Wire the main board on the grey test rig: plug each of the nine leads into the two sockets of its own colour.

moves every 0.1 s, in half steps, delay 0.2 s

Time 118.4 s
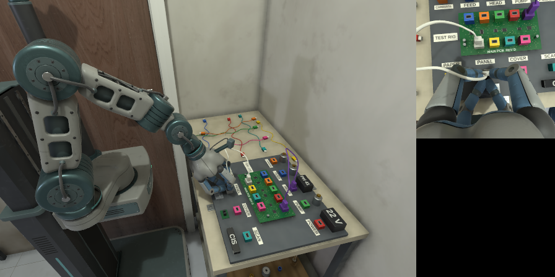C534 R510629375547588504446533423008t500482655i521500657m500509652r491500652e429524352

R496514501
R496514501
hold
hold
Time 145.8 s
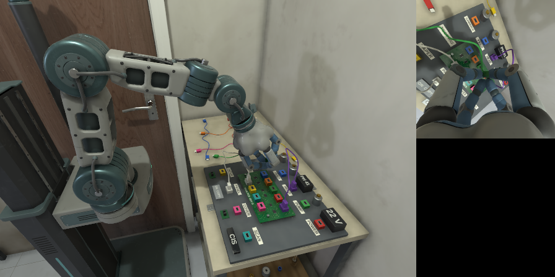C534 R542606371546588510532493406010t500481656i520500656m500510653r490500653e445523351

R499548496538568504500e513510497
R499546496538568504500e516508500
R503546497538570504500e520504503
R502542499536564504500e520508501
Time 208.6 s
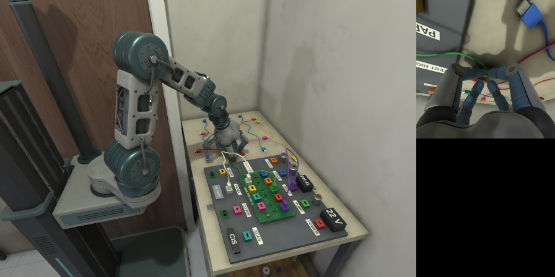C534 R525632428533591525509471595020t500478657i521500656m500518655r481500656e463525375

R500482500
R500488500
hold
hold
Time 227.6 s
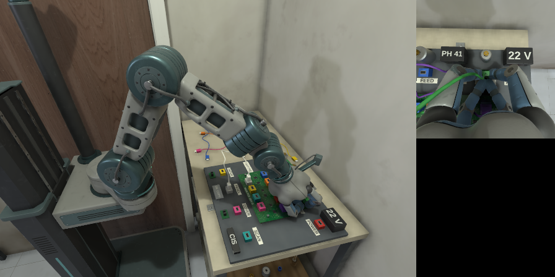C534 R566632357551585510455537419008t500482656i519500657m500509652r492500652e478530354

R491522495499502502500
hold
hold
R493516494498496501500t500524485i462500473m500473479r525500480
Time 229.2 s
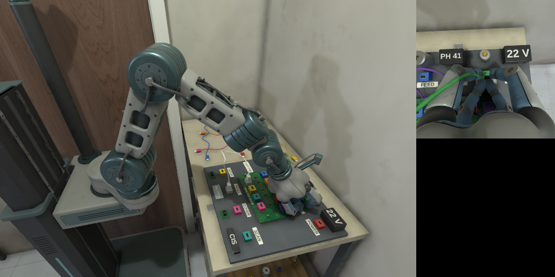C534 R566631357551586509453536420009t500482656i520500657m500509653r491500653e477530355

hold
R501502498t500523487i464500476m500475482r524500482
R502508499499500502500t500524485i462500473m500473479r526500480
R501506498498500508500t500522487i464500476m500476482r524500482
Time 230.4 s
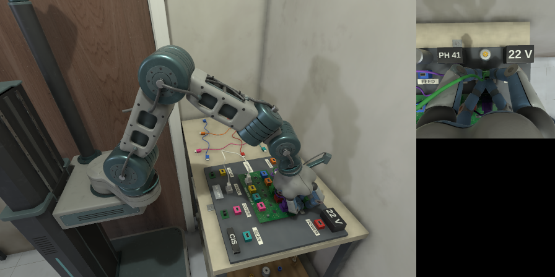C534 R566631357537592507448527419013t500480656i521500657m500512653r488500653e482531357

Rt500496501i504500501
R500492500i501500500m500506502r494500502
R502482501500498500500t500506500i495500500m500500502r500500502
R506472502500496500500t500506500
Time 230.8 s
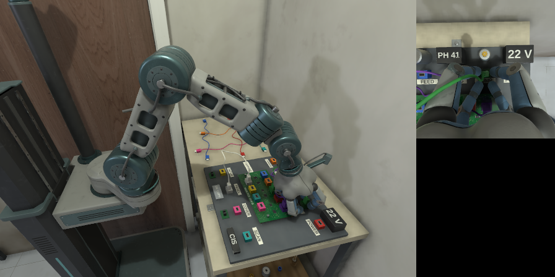C534 R566631356537593506448526419030t500473658i526500658m500523657r477500656e482531357

R506472502t500506499i495500500m500495500r504500500
R504482501500498500500t500500499m500495500r505500500
R504492501i501500500m500495500r505500500
Rt500501500i499500500m500499500r501500500
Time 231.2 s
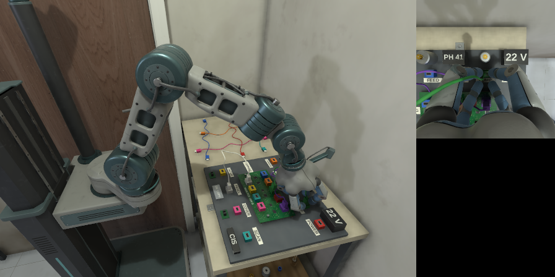C534 R567626357537593507450526418021t500479657i520500658m500520658r480500657e480530357

R502502501t500511495i484500492m500486492r514500492
R500506500t500504500i495500500m500498500r502500500
R500512500t500503501
R498516501t500498501i502500501m500501501r498500501
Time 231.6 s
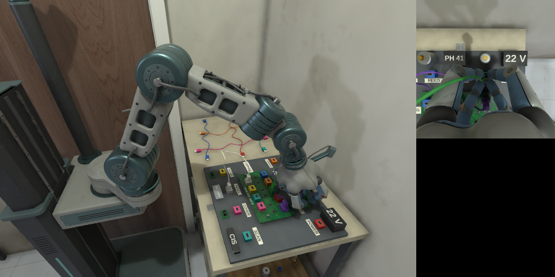C534 R568626357537593507450526417008t500484655i512500654m500512654r488500654e481530357

R498522499t500503498i496500498m500494497r505500497
R498528499501500502500t500504498i495500498r507500497
R496532499
R496532499
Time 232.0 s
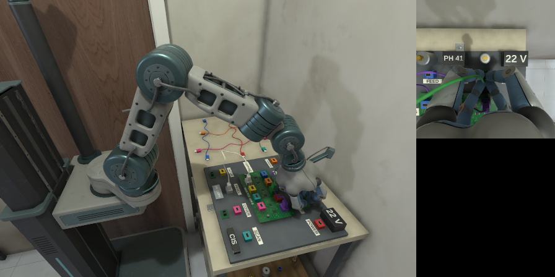C534 R568627357539592507451527417009t500484656i513500654m500511655r488500655e481531357

R496532499r503500499
hold
hold
R496520499t500502499i498500500m500498499r501500499
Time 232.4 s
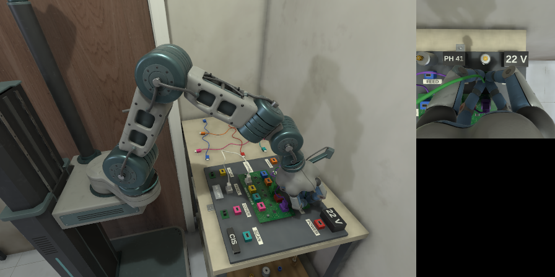C534 R568627357539592508451528417008t500484656i512500654m500511655r489500655e481531357

R497508497t500498501i503500502m500504501r495500501
R497502497t500493501i509500503m500511502r489500502
R494492498t500492501i511500503m500512502r488500502
R487472496t500492501i513500503m500511502r490500502
R476450496499500502500m500506501r494500501
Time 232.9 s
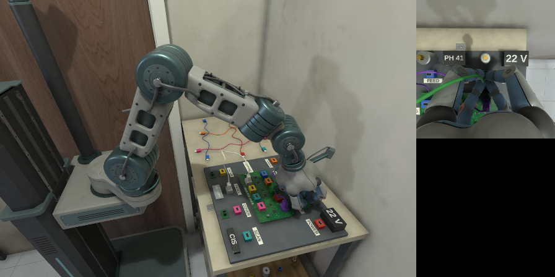C534 R567626357537593508450527417018t500480657i516500656m500517656r483500656e480530357

R472432496498500506500i504500500
R475424501499500510500i500500499e466486501
R479412509498498514500i499500500e476490506
R477402514495496517500e486492513
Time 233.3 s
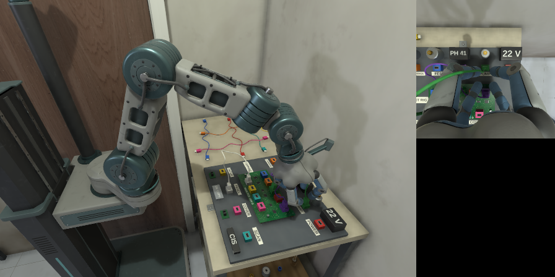C534 R562613356534594507449524417032t500474658i526500657m500525658r475500658e473527357

R473408536491482516500
R468428557489464511500t500501500
R461460581486446506500
R459486597483434502500
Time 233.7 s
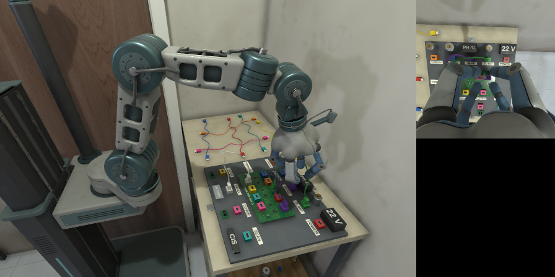C534 R557597361525597505455516412033t500474658i526500658m500525658r475500658e469525361

R459498605482428499500
R461500605483428495500t500498500i502500500m500502500r498500500
R463498598483436487500
R465498590482444474500
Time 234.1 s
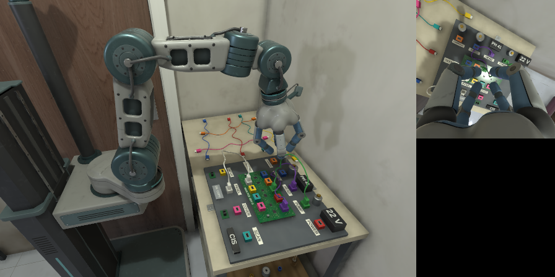C534 R548593380523597504501504400032t500475658i526500658m500525658r475500658e461523367

R468500578483456464500
R473506569480464461500e448502484
R473520576471466471500
R472536586460464487500
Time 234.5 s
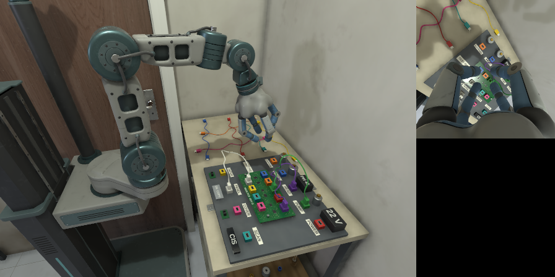C534 R541593399541591503537487408035t500473658i527500658m500527658r473500658e449522367

R477552585456468509500
R483564568456478525500
R492568545461490535500
R497566534467498538500
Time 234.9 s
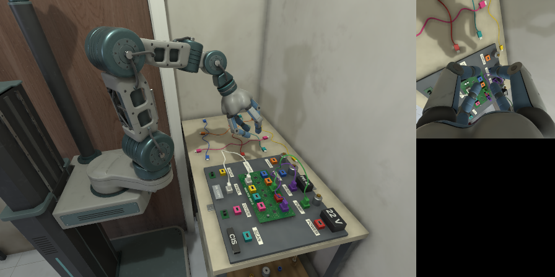C534 R536601415546588489557462427035t500473658i527500658m500527658r473500658e458522381

R499564527468500539500
R499566525471500538500
R502566523471500538500
R500558521474500534500
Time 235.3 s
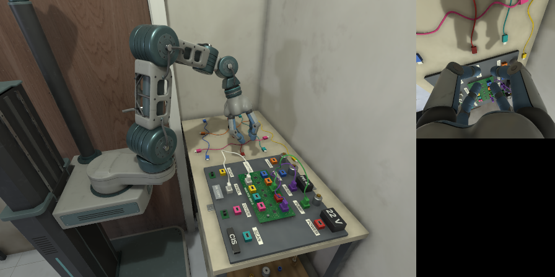C534 R534615421521592467569462439035t500473658i527500658m500527658r473500658e474528406

R500538515484500520500
R499514504494500507500
hold
hold
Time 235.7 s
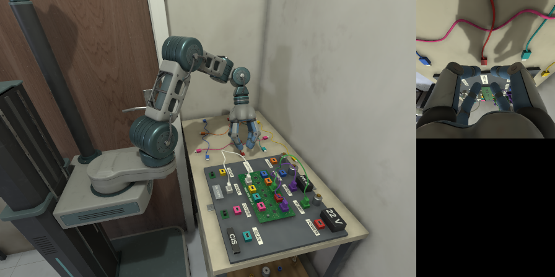C534 R534625424504588453576467444035t500473658i527500658m500527658r473500658e483536421

hold
hold
hold
R499506502488500499500
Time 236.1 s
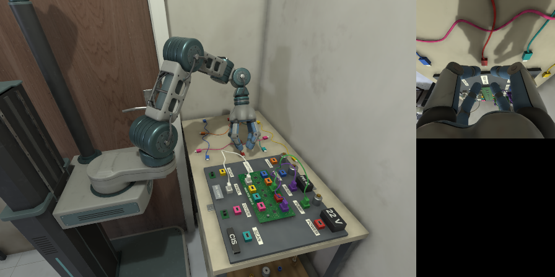C534 R534625424504588453576467444035t500473658i527500658m500527658r473500658e483536421

R499512504473500499500
R500516506467500499500
R498518506468500497500
R498518501469500498500
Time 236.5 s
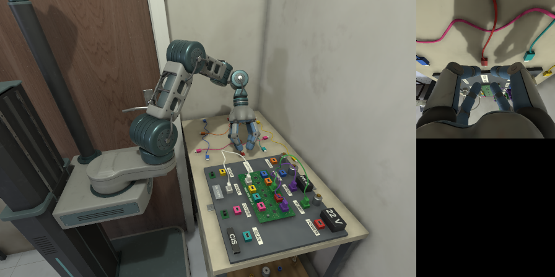C534 R534627424504579439576457450035t500473658i527500658m500527658r473500658e485542432

R498520501476500497500
R499522502486500498500
R501520498t500505500i494500500m500494500r506500500
R500516500
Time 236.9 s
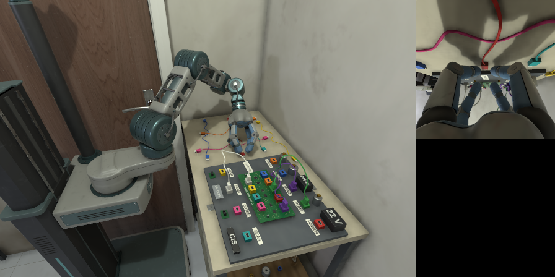C534 R533631424505570428575450457035t500473658i527500658m500527658r473500658e487551444

R500512500t500505500i494500500m500494500r506500500
R500510500t500502499i496500498m500496498r504500498
Rt500502499i496500498m500496498r504500498
R501508498
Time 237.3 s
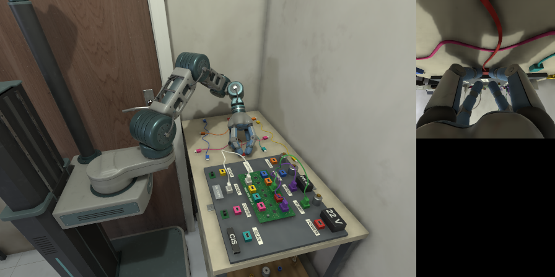C534 R533633424506569428575449457023t500479657i521500657m500520657r480500657e487552445

R501508498
Ri498500499
R501508498
hold
R501506498
R501504498
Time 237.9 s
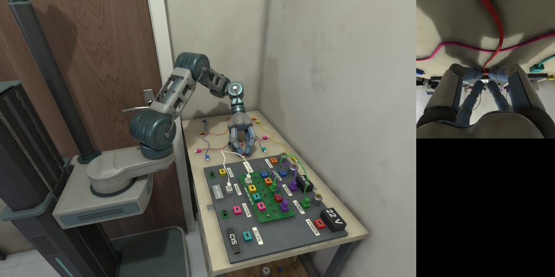C534 R533633424506570428575449457020t500479656i521500656m500518656r482500656e487552444

R501502498
hold
R500498500
R500494500
R500492500
R500488500e498490508
R500484500e497488510
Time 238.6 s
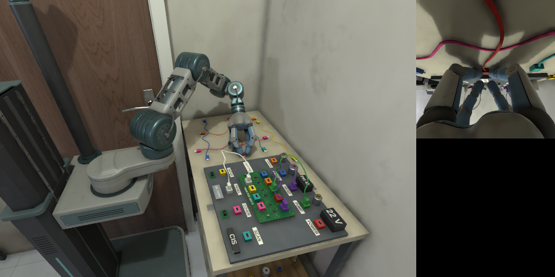C534 R533633424506570428575450457021t500478657i521500657m500518656r482500656e487551444

R500480500e496488507
R500482500e495492505
R500488500
R500496500
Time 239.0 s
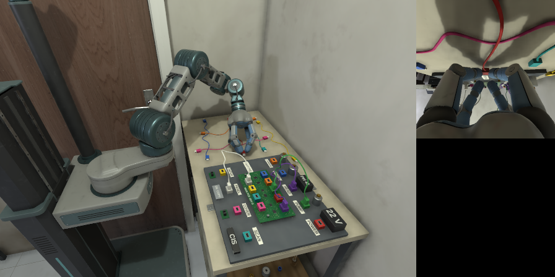C534 R533629424506570428575450457021t500478657i521500657m500518656r482500656e486549445

hold
hold
hold
R504490493512480503500
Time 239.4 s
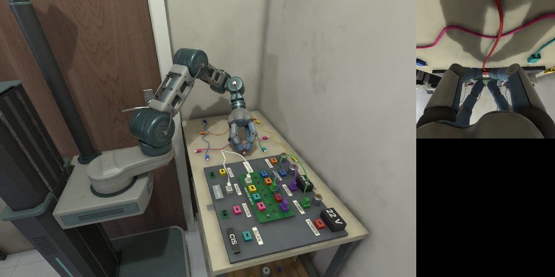C534 R533628424506570428575450457021t500478657i521500657m500518656r482500656e486549446

R506482485521462506500
R504478478527452507500
R506480485526450505500
R507480489522448502500
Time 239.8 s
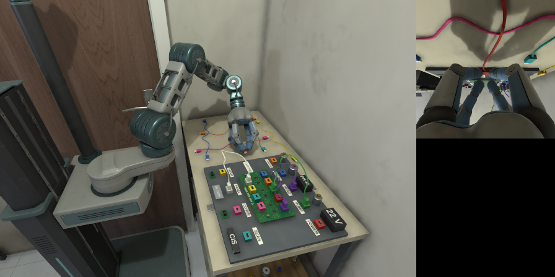C534 R535626422518578440585457470021t500478657i521500657m500518656r482500656e480537432

R506480485521448500500
R504480487518448497500
R504480487514448494500
R506482487511446491500
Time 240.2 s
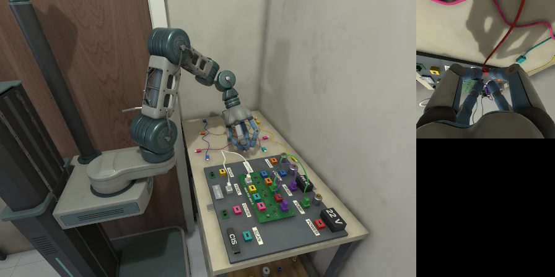C534 R537622420537585462591459498021t500478657i521500657m500518656r482500656e470526410

R506486487505444489500
R505496489493444488500
R507508491480444488500
R506518493470446490500e510502486
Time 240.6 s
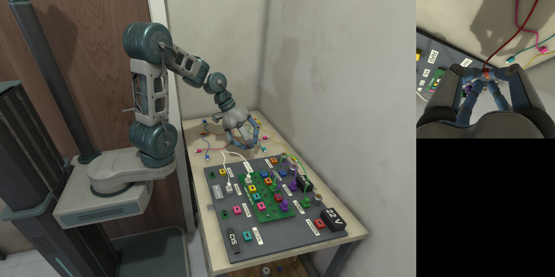C534 R538619418555582483582452532021t500478657i521500657m500518656r482500656e461523394

R506520493465448490500e518506495
R505522491463452490500e517510505
R504522493461452489500e513514512
R504522495460454489500e509520519
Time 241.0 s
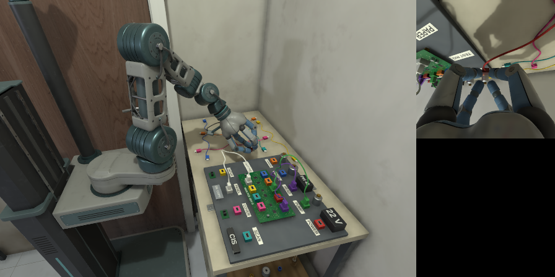C534 R540623417566574488558460570021t500478657i521500657m500518656r482500656e464524392

R502524494461458489500e508524525
R501524498475474491500e505522520
R501524498490490497500
R499520498
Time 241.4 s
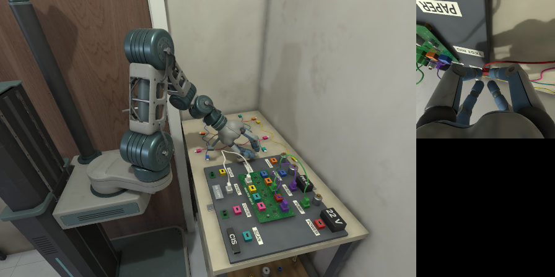C534 R540627416574566490533476591021t500478657i521500657m500518656r482500656e465528397

R500516500
hold
hold
R500504500
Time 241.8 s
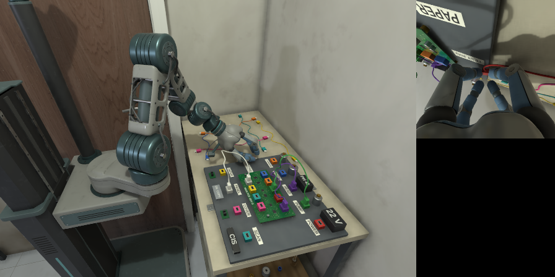C534 R540631416575565490532478592022t500478657i520500656m500518656r482500656e467530399

hold
hold
R498506506t500504499i498500500m500498499r502500499e500506500
R498510508502500499500i497500500e501510504
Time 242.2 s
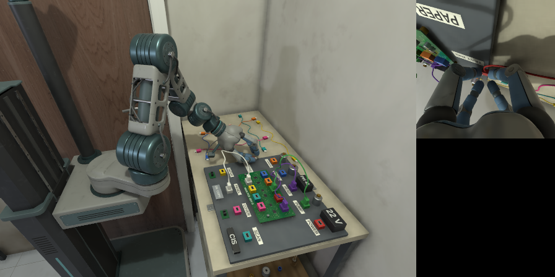C534 R540631416575565490532478592022t500477657i519500655m500518656r482500656e467530399

R498514506m500498499r502500499e502512507
R499516504i499500500
R499520504i501500500m500501500r499500500
R499522504i500500501m500500501r500500501
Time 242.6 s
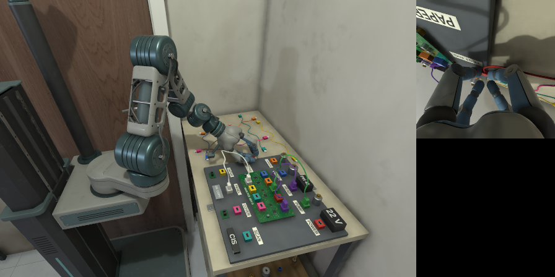C534 R540631416576564490531477592021t500477658i517500655m500517655r483500655e466531399

R499520504501498502500i499500500m500499500r501500500
R499516504
R501510504t500505498
R501502504
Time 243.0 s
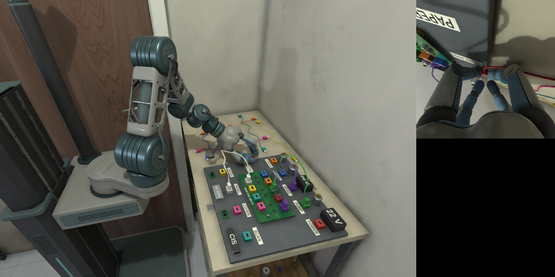C534 R540631416577563490531477592021t500477657i517500655m500517656r484500656e466531400

R499492504
R499484504
R500478500i498500499
R501478498t500503499m500501500r499500500
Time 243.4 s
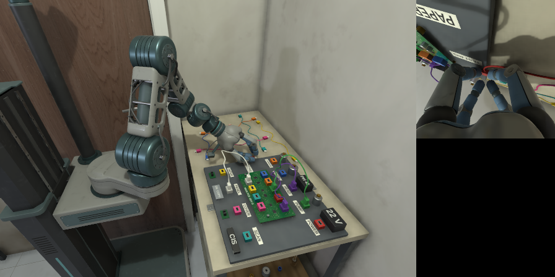C534 R540630417576565491531477592020t500477657i519500656m500516655r484500655e465530398

Rt500503499i497500499
R501496498
hold
hold
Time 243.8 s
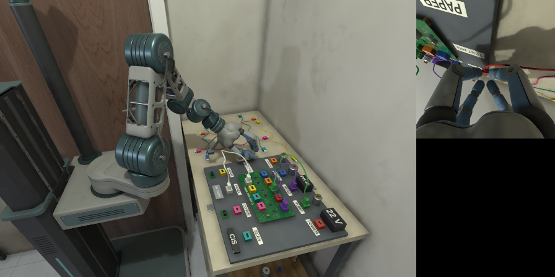C534 R540627417576565491531476592020t500478657i520500657m500517655r483500655e464529395

Rt500505498i493500497m500497499r503500499
Rt500506498i492500497m500496499r504500499
Rm500496498r504500498
hold
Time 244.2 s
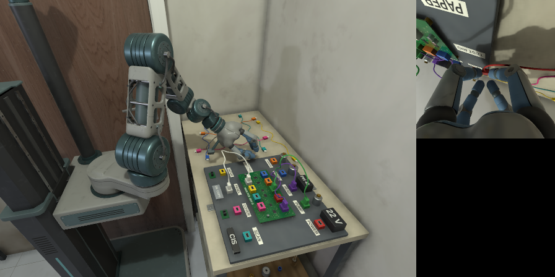C534 R540627417576565491531476592018t500478657i520500657m500515655r485500655e464529395

Ri492500496
hold
hold
R500502500500502500500
R500504500
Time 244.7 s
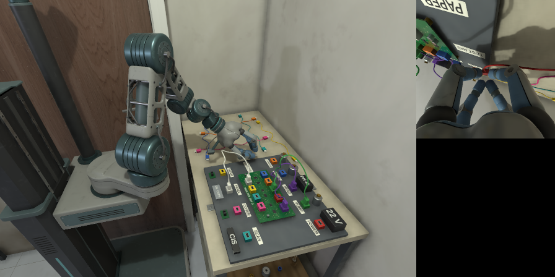C534 R540627417576565491531476592015t500478657i519500657m500513653r487500653e464529395

R500510500
R500518500
R500518500
R500514500
